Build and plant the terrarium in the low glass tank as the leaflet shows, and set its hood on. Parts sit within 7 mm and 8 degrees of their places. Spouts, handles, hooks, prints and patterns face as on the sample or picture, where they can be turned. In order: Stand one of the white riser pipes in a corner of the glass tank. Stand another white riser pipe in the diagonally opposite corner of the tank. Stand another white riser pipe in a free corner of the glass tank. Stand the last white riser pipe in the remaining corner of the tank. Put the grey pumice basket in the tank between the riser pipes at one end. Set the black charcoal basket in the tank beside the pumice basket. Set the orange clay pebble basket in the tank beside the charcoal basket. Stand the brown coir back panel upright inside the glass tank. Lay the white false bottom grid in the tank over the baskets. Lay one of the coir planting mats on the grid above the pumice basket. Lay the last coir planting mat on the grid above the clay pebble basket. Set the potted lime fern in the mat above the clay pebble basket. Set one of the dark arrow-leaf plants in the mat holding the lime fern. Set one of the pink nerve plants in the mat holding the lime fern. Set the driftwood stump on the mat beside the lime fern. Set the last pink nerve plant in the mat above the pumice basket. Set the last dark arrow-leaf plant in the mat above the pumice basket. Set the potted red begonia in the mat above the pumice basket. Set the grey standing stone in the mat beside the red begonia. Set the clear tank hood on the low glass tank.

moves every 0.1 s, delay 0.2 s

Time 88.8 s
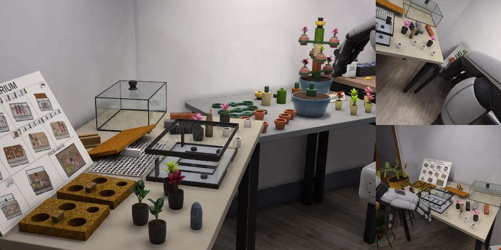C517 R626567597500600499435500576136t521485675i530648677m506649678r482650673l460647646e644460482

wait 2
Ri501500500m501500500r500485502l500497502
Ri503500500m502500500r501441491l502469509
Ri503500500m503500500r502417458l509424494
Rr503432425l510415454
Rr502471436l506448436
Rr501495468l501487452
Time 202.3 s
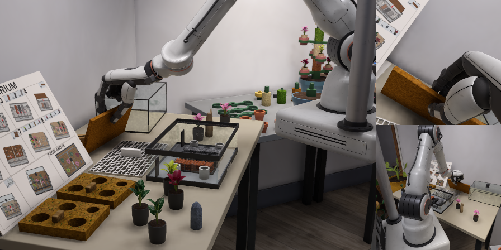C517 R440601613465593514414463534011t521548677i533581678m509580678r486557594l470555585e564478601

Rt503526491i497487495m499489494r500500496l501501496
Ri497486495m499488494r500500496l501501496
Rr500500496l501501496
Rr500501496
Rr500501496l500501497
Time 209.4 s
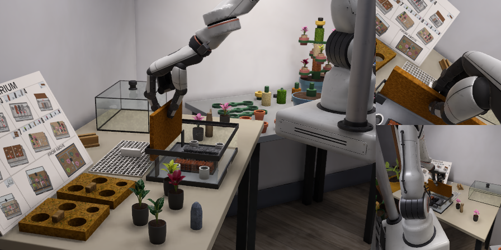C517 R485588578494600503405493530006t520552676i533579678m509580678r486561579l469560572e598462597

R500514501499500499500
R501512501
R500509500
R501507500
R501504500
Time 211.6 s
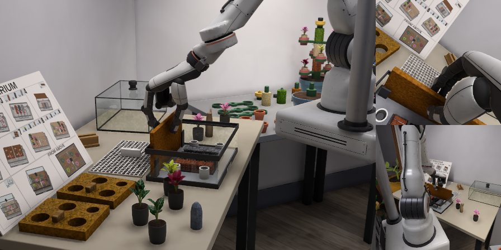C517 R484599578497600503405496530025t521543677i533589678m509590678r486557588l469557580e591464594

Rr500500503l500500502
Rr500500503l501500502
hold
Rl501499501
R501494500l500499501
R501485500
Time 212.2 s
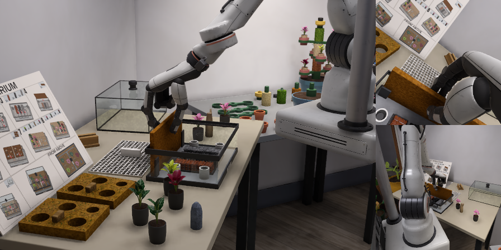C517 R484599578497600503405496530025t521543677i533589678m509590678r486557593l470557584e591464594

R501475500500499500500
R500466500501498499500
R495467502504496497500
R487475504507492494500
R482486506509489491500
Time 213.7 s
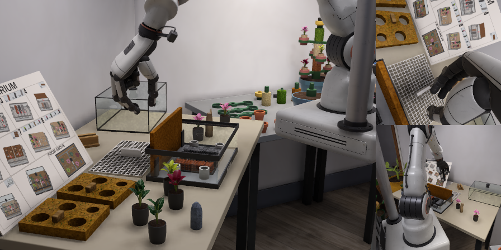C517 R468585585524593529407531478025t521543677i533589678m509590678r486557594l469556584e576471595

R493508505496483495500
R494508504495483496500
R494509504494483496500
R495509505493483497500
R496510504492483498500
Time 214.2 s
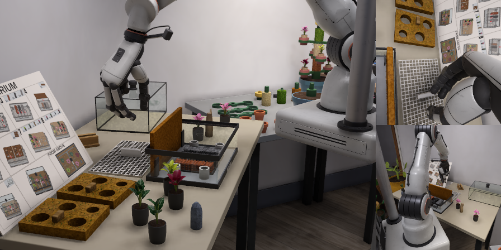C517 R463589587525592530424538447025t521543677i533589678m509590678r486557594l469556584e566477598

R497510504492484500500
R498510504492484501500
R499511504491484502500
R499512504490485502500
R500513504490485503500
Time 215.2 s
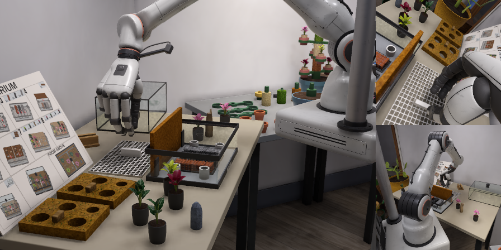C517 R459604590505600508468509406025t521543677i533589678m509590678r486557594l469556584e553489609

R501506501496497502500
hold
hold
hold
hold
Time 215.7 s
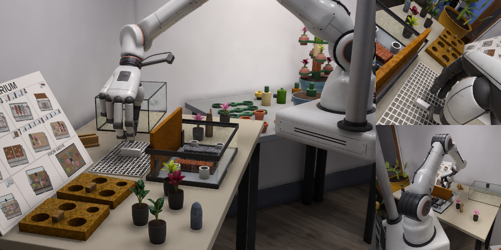C517 R458608590500600500476500403025t521543677i533589678m509590678r486557594l469556584e550492612

hold
R501505501
R500512501
R500517501
R501518500
R502516500
R502513500
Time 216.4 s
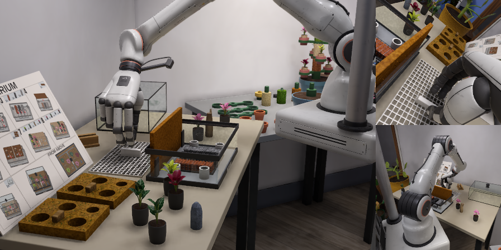C517 R458613590501600500476500403025t521543677i533589678m509590678r486557594l469556584e548495612

R501510500
R501508500
hold
R502500500
hold
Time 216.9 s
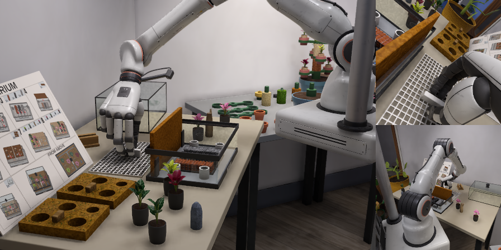C517 R458620590501600500476500403025t521543677i533589678m509590678r486557594l469556584e546498613

hold
Rt500504500i501497500m500497500
Rt500506500i501495500m500495500
Rt500506500i500495500m500495500
Rt500505500i500494500m500495500
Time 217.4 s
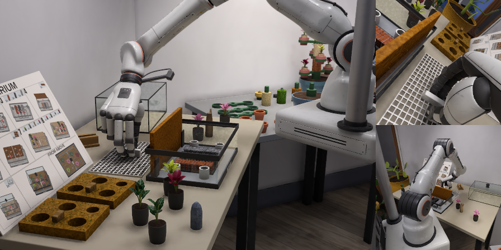C517 R458621590500600500476500403022t521545677i534587678m509588678r486557594l469556584e546498613

Rt500505500i500494500m500495500
Rt500505500i500494500m500495500
Rt500500499i500499500m500495500
Rt500507498i499496499m500498499
Rt501517494i498492497m499494496r500500497l501500497
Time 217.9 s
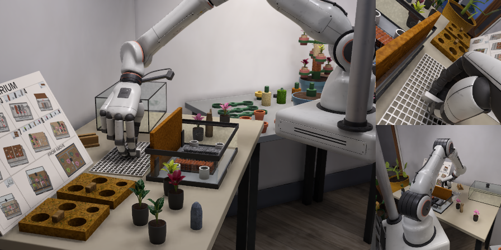C517 R458620590500600500476500403009t521550678i534580679m509581679r486557594l469556584e546498613

Rt503527490i497488495m499491494r500500496l501501496
Rt503528490i497487495m499489495r500500496
Rm499488495r500500496l501501496
Rt503526491r500500496
Rr500501496l501501497
Rr500501496l500501497
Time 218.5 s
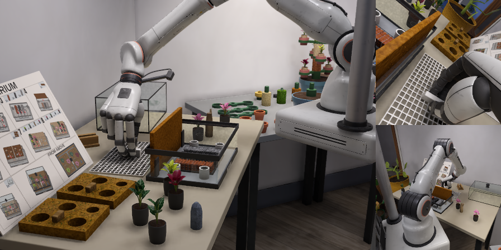C517 R458621590500600500476500403006t521553676i534580678m509580678r486557589l470557580e546498613

R501498500
R501493500r500501496l500501497
R501487500
R501482500r499501497l500501497
R501479499
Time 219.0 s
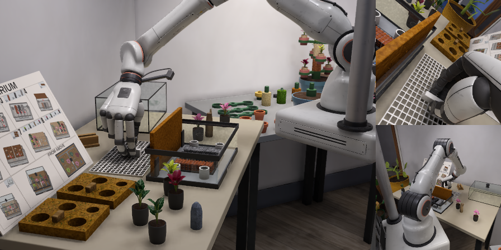C517 R458620590500600500476500403006t521553676i534580678m509580678r486558583l470558575e546498613

R501476499r499502498
R501473500
R501467500
R502462500
R503457500
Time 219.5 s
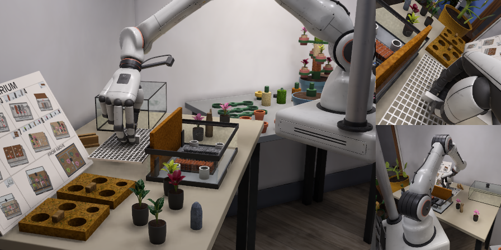C517 R458608590500600500476500403006t521553676i534580678m509580678r486560579l469559572e550492612

R505453499
R516455496
R530461491501501499500
R541471488
R546479487501501499500
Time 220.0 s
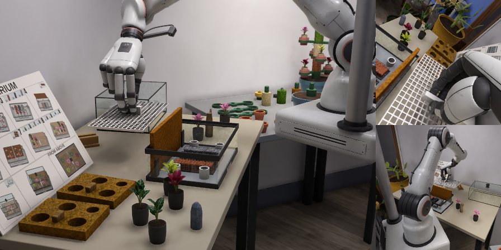C517 R461585589500600500476500403006t521553676i534580678m509580678r485560579l469559572e560482611

R549486487502501499500
R550492486
R549497486501501498500
R546501487
R542505488501501498500
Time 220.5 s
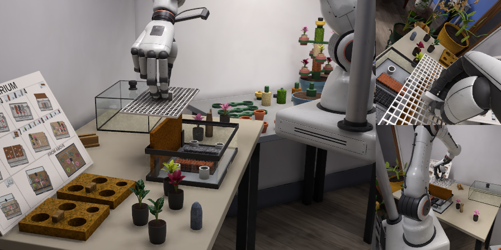C517 R485575582500600503474503404006t521553676i534580678m509580678r485560579l469559572e583467606

R537511490
R525520494
R513527497
R505528499
R502526500
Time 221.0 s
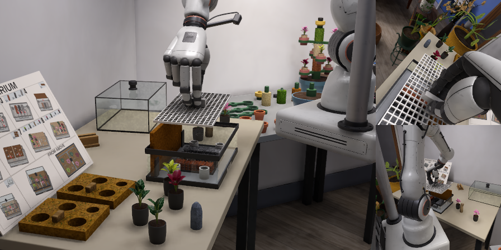C517 R506580576501600504472505404006t521553676i534580678m509580678r485560579l469559572e598461604

R501521500
R501516501
R501508501
hold
hold
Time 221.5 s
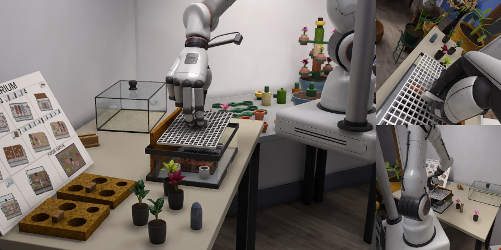C517 R507593576502600504472505404006t521553676i534580678m509580678r485560579l469559572e591463604

hold
R501501500499501501500
R502502500
R502503500499501501500
R501503501
R501503501
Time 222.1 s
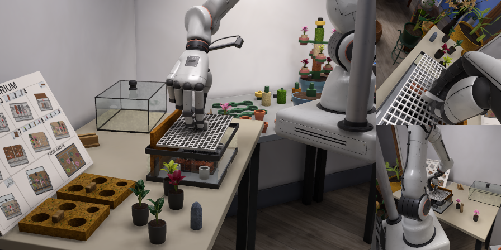C517 R507595576501600503471504404006t521553676i534580678m509580678r485560579l469559572e590464604

R501503500
R502504500
R502504500
R501504500
R500504499
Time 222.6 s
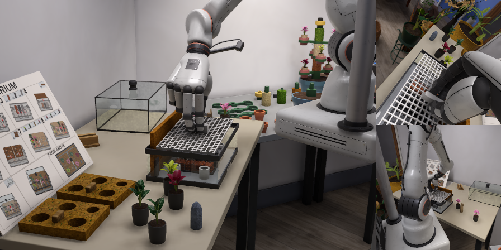C517 R507597576501600503471503404006t521553676i534580678m509580678r485560579l469559572e589464605

R500504499
R500503499
R501503499
R501504500499500501500
R502504501498501501500
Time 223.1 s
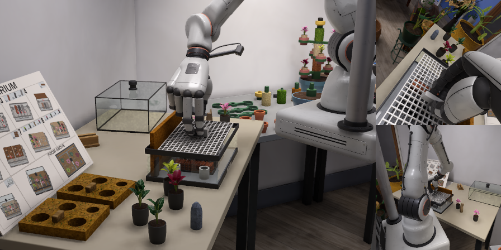C517 R507600575501600503471503404006t521553676i534580678m509580678r485560579l469559572e587465604

R503504501
R503504501498500501500
R503504501497500501500
R503504501
R502504501499500500500
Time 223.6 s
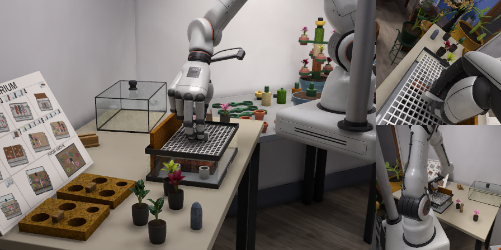C517 R508602575500600500470500405006t521553677i534580678m509580678r485560579l469559572e586465605

R501504501
R501504501
R501504500
R501504500
R501504500
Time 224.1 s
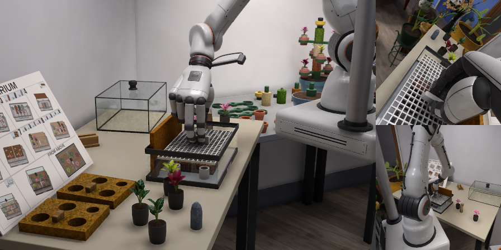C517 R508605575499600498470498405006t521553677i534580678m509580678r485560579l469559572e584466606

R501504501t503525491i497486495m499488494r500501500
R501504501
R500504500
R500505500
R500505501
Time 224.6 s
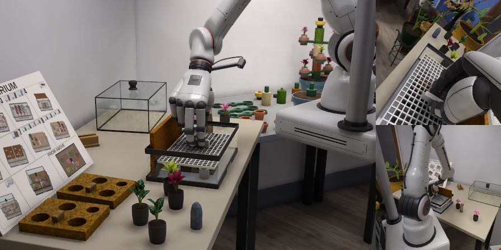C517 R508608575500600498470498405006t521553677i533580679m508580678r486561579l469559572e582467606

R501504501
R501503500
R501502500
hold
hold
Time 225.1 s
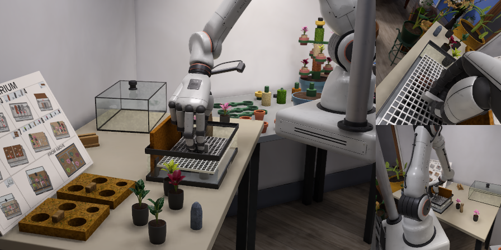C517 R508611576500600498470498405006t521553677i533580679m508580678r486561580l469559572e579468606

Rt502519494i498489496m500491496
Rt501506498i500496499m500497499
Rt500499500i500501500m500501500
Rt500499500
Rt500499500i499502500m500502500
Rt500499500i500502500m500502500
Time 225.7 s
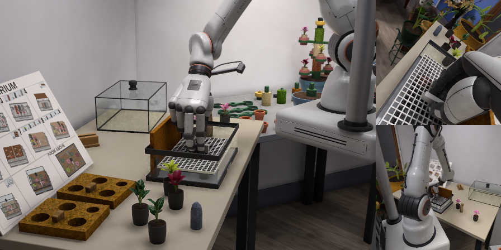C517 R508611576499600498470498405010t521551677i533581679m508582678r486561580l469559572e579468606

Rt500495500i500507500m500505500r500499502l500499502
Rt501493500i500508500m500507500r500496505
Rr500497509l501497507
Rr500499506l501498505
Rr500500504l502497505
Rr500500503l501498504
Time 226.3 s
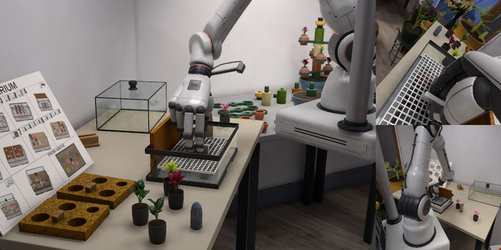C517 R508611576499600498470498405025t521544677i533590679m508589678r486557585l469557575e579468606

Rr500500503
Rr500500503l500500502
Rr500500503l500501502
hold
Rl500501502
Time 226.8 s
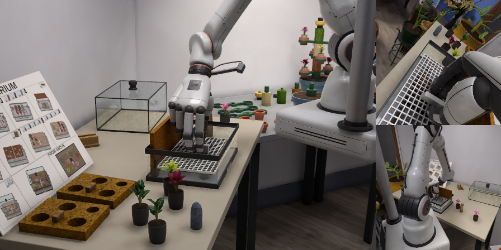C517 R508611576499600498470498405026t521543677i533590679m508590678r486557591l470554582e579468606

R501498500
R501490500
R501481500
R500472500501503500500
R498466498502506499500
R493461493504510498500
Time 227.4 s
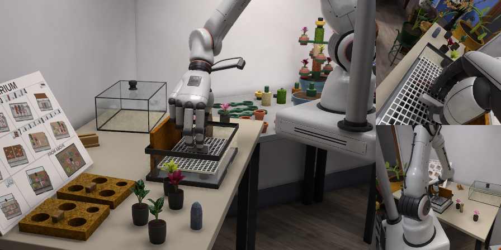C517 R508607575499600498470498405026t521543677i533590679m508590678r486557594l469556585e582467606

R487461489505514498500
R483465484505516498500
R481471483504517497500
R478476481504517497500
R477480481503517498500
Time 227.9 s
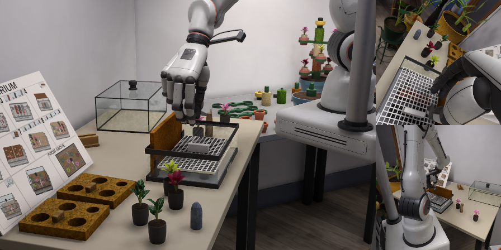C517 R503588571503600505451506413026t521543677i533590679m508590678r486557594l469556585e596462603

R477483481503517498500
R478485482502517498500
R477487481502518499500
R478489481501518499500
R477491481500518500500
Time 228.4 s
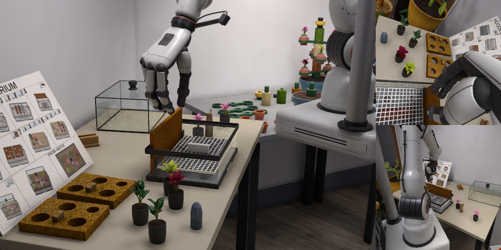C517 R490577561511599509426515434026t521543677i533590679m508590678r486557594l469556585e594462599

R477492482500517500500
R477493482500517501500
R478494481500518501500
R478495481500518502500
R477495482500517503500
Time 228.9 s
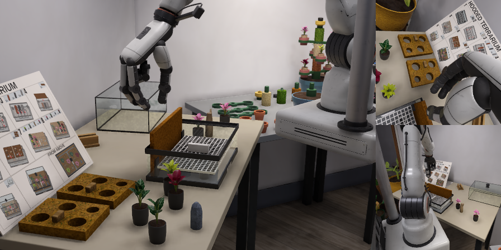C517 R476572551516599506409517463026t521543677i533590679m508590678r486557594l469556585e587466593

R477496481500517504500
R476497480500517504500
R476499479500517505500
R475499478500517505500
R474501477500517505500
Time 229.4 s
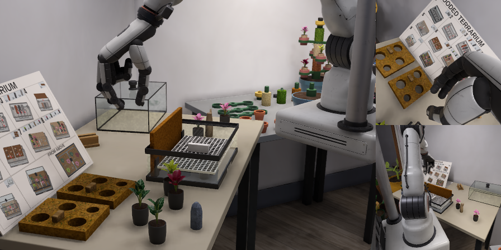C517 R463570540513599501401513495026t521543677i533590679m508590678r486557594l469556585e578471585

R473503476501516506500
R474505477501514505500
R476507479501512504500
R482510485501509504500
R490510491501506503500
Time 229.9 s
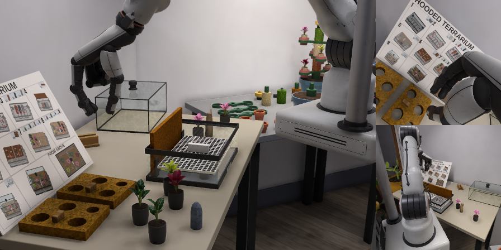C517 R447571527504600499404504526026t521543677i533590679m508590678r486557594l469556585e566483573

R496505496
hold
hold
hold
hold
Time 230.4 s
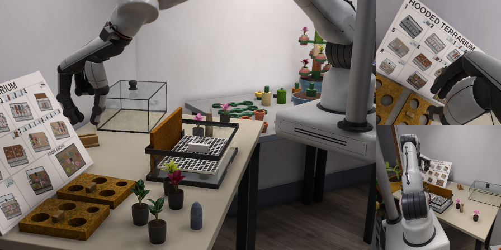C517 R441575522500600501407500536026t521543677i533590679m508590678r486557594l469556585e561491567

R501501501
R501506501e499508500
R501514501e499517500
R501521501e499523499
R501524501e498523499
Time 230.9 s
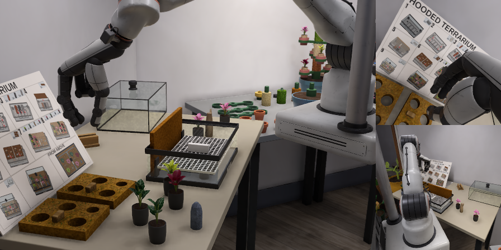C517 R441577522500600501407500536026t521543677i533590679m508590678r486557594l469556585e561492567

R501523501e498522499
R501520501e499521499
R501518501e499521499
R501518501e499522499
R500519500e499523499
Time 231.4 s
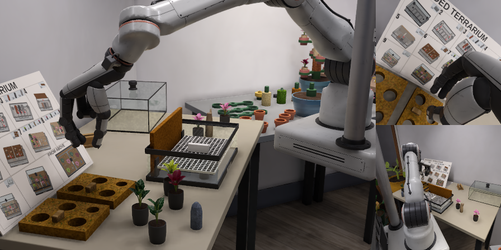C517 R441590522500600501407500536026t521543677i533590679m508590678r486557594l469556585e560504567

R500519500e499522499
R501517501e499521499
R501518501e499521500
R501516501e499521500
R501511500e500519500
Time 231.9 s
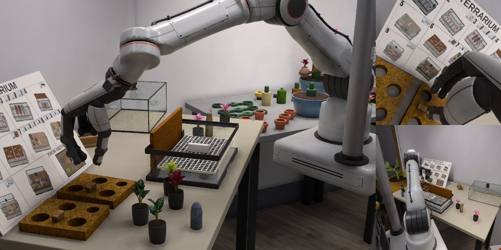C517 R441601522500600501407500536026t521543677i533590679m508590678r486557594l469556585e560515567

R501503500
hold
hold
hold
hold
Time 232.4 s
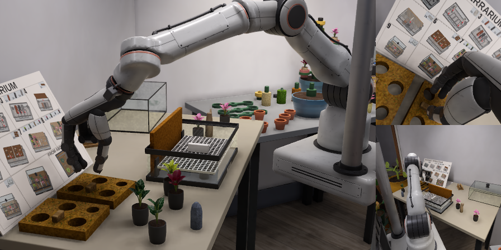C517 R441605522500600500407500536026t521543677i533590679m508590678r486557594l469556585e561521567

R502509502
R503518503
R502522503
R501520502
R500516501
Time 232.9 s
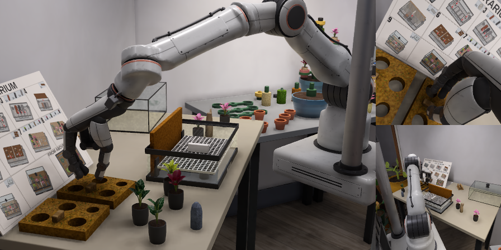C517 R441610522501600501407500536026t521543677i533590679m508590678r486557594l469556585e560522567

R501512500
R501507500
hold
Ri501499499m501500500
hold
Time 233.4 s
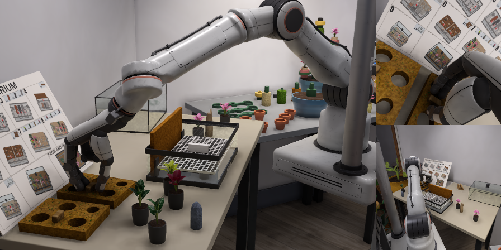C517 R441617522500600501407500536026t521543677i533590679m508590678r486557594l469556585e559523567

Rt500504500i500495500m500497500
Rt500506500i500495500m500495500
Rt500506500i500494500
Rt500501499i500499499m500495500
Rm500495500
Rm500495500
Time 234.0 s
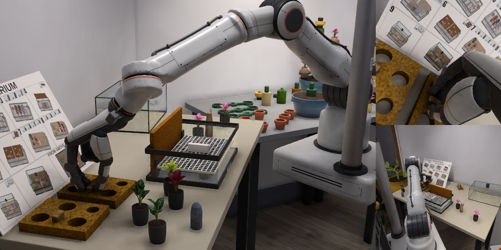C517 R441617522500600501407500536020t521545678i534588679m509585678r486557594l469556585e559523567

Rm500499500
Rt501508498i499497499m500498498r500500499l501500499
Rr500500497l501500498
Rm500498499l501500497
Rr500500497
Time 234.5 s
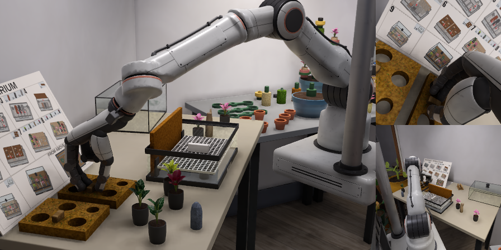C517 R441617522500600501407500536018t521544677i534587678m509581678r486557593l470556584e559524567

Rr500501498l500501498
Rt500505499i500499500r500501498
Rt500506499m499497499r500501498l500500498
Rt500506499i500498500r500500498l500500498
Rt500507498m500495498r500500498
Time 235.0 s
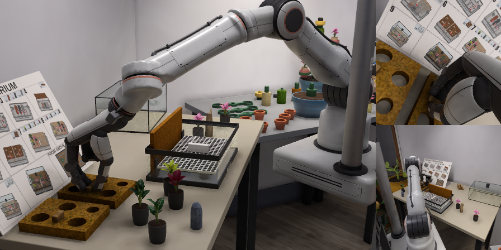C517 R441617522500600500407500535012t522549676i533584677m509581677r486558589l470557581e559523567

Rt501508498i500497500m500494498
Rt501509497i500497499m500493497r499501498l501501499
Rt501510497i500497499
Rt501512497i499497499m499492497r500501498l500500498
Ri499496499
Rt501513497m499491497r500501498l500500499
Rt501514495i499495498m500490496l501501499
Rt501516495i499494498
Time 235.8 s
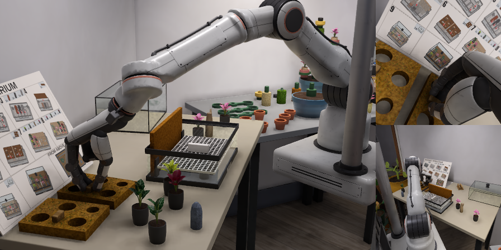C517 R441617522500600501406500535009t522550676i533581677m509581678r486559585l469557577e559523567

Rt501517494m499489495r500500499l501501499
hold
Rt501519494i499492498m499488495r500501498l500500499
hold
Rt501520493i499491497r499501498l500500498
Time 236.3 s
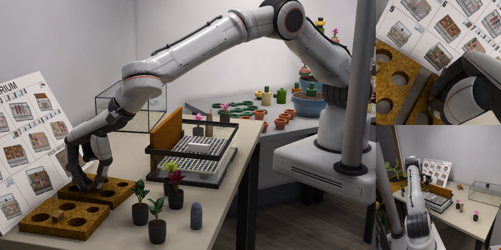C517 R441617522500600501407500535009t522551676i533581677m509580678r486560583l470558575e559523567

Rt501522492m499488494
hold
R501499501t501524492i498491497m499487494r500501498l500501499
R501493501
R501487501
R500480500
R500477500
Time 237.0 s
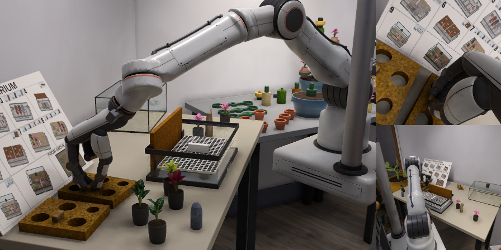C517 R441616523500600501407500536008t522551676i533581678m509580678r486561580l468559573e559523567

R501473501
R502469502
R504464504
R507461506500499500500
R513457512
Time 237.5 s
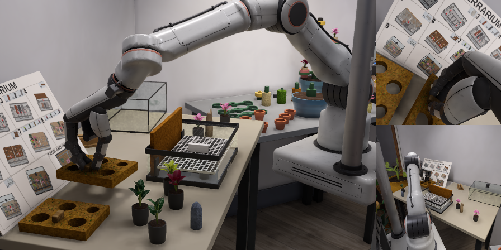C517 R442602523500600500407500536008t522551676i533581678m510580678r486561580l468559573e562520568

R519457518
R524462523500499499500
R529467527
R533472530500499499500
R535476532
